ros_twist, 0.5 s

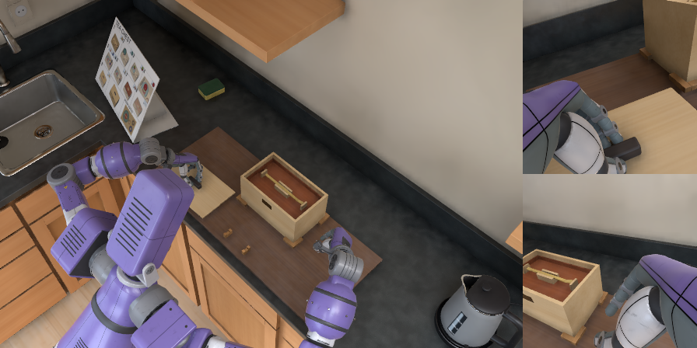R 545 -255 234, -10 58 -81, 98 17 0, 11, tips 15 28 125, 15 66 125, 7 43 74, -10 40 66. L 509 292 43, 1 -34 -94, -100 -1 0, 15, tips 15 -27 125, 24 -57 126, 6 -58 125, -10 -40 66. Base. Camera -142 -720 1596, 43 44 -79, 72 -69 1

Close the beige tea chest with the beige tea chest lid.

right_twist: {linear: {x: 0.000, y: 0.000, z: 0.000}, angular: {x: 0.00, y: 0.00, z: 0.00}}
right_gripper: {position: 0.011}
right_thumb: {thumb_x: 0.000, thumb_y: 0.000, thumb_z: 0.000}
right_index: {index_x: 0.000, index_y: 0.000, index_z: 0.000}
right_middle: {middle_x: 0.000, middle_y: 0.000, middle_z: 0.000}
right_ring: {ring_x: 0.000, ring_y: 0.000, ring_z: 0.000}
left_twist: {linear: {x: 0.000, y: 0.000, z: 0.042}, angular: {x: 0.00, y: 0.00, z: 0.00}}
left_gripper: {position: 0.000}
left_thumb: {thumb_x: 0.002, thumb_y: -0.026, thumb_z: -0.007}
left_index: {index_x: -0.003, index_y: 0.016, index_z: -0.006}
left_middle: {middle_x: -0.001, middle_y: 0.009, middle_z: -0.006}
left_ring: {ring_x: 0.000, ring_y: 0.000, ring_z: -0.008}
cmd_vel: {linear: {x: 0.000, y: 0.000}, angular: {z: 0.000}}
